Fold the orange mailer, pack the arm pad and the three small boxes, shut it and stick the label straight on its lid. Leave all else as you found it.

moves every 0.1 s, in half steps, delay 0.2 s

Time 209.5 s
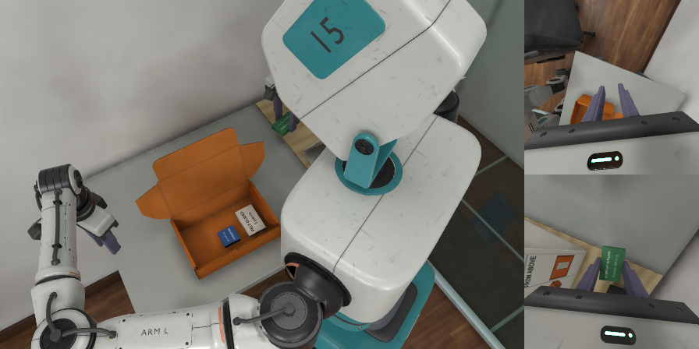C555 R509754467499600501424499565049e581664467 L400724358500600500414500551031e424655287

R507474373498464497500
R495478372499464498500e456496503
R478484374499464498500
R467488375497464499500
R454492381497464499500
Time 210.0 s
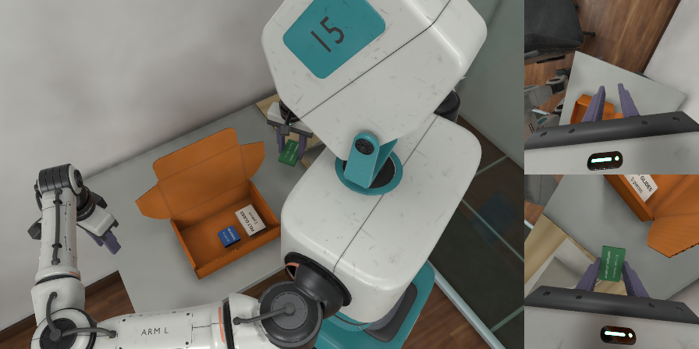C555 R509747432500600501407500536049e573664467 L400724358500600500414500551031e424654287

R438496390500462500500
R419500403500462500500
R401504420498460501500e378506450
R391506437498460501500
R383506450498462501500
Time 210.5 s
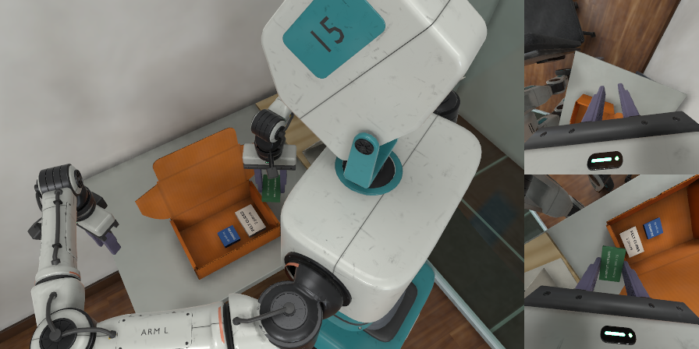C555 R490747403501600501400501499049e539668458 L400725358500600500414500551031e424655287

R377508459498462501500
R375510463499462503500
R376512464499462503500
R380518466499462503500
R411544477501474504500
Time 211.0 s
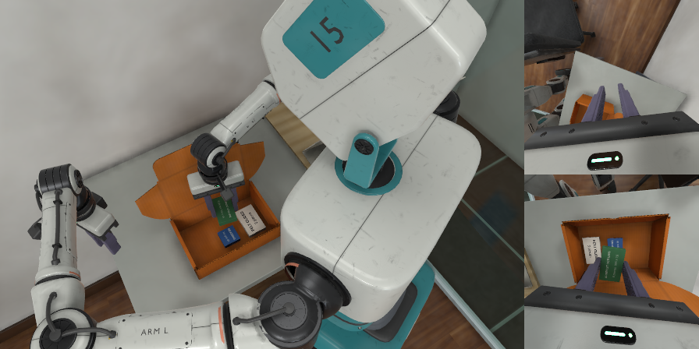C555 R457749391502600500407502463049e514669436 L400724358500600500414500551031e424655287

R454576490501488504500
R484594501
R496598505499498503500
R500578507
R501548504499500503514
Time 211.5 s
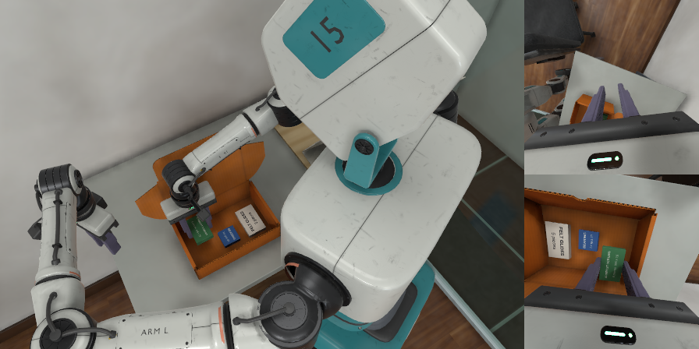C555 R444769387501600500413501451049e507680420 L400724358500600500414500551031e424655287

R499524503501500502508
hold
hold
hold
hold
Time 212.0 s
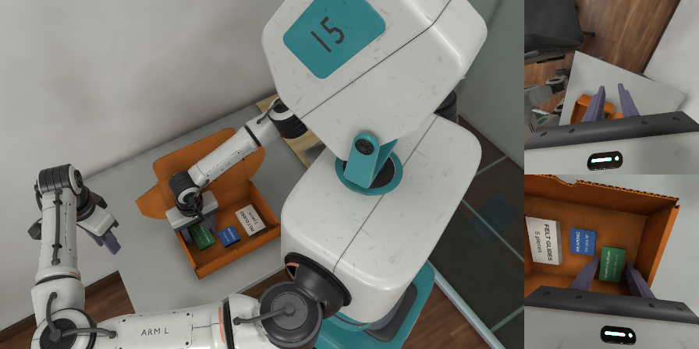C555 R444776387500600501413500451057e508683418 L400724358500600500414500551031e424655287

hold
hold
R502446499
R506392498500502500500
R521380502500510500500
R544396511500520500500
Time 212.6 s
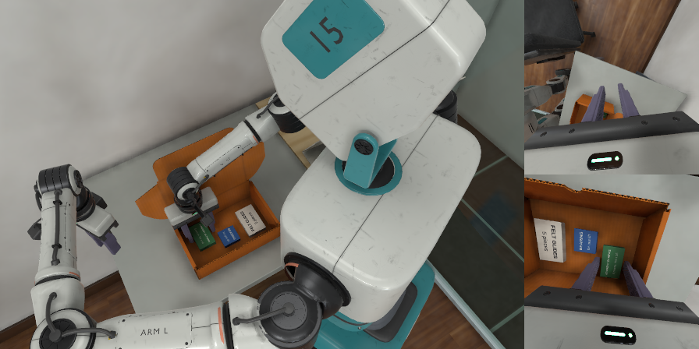C555 R445764387500600501413500451057e508677423 L400724358500600500414500551031e424655286

R575430531502536499500
R602464546502550499500
R616480551502556499500
R618480552502556496500
R618480552502556496500
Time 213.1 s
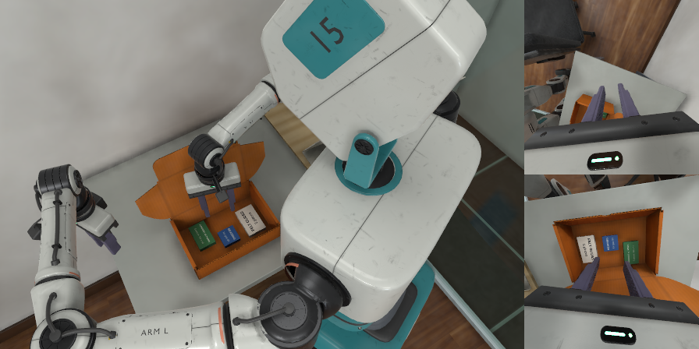C555 R467747396499600502401499486057e522667445 L400724358500600500414500551031e424655286

R616480556502558499500
R612482564500562500500
R603484575499564498500
R589486590497566499500
R575488601497568502500
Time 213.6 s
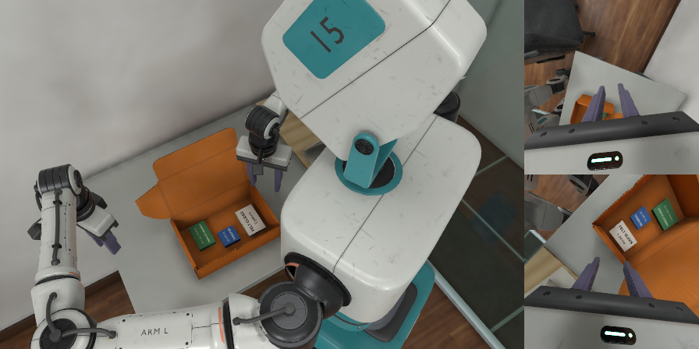C555 R497742413500600503409499541057e551665463 L400724358500600500414500551031e424655286

R561490609495568503500
R551492613495566503504
R551494616496566505500
R552496615496566505503
R558498613497566502500
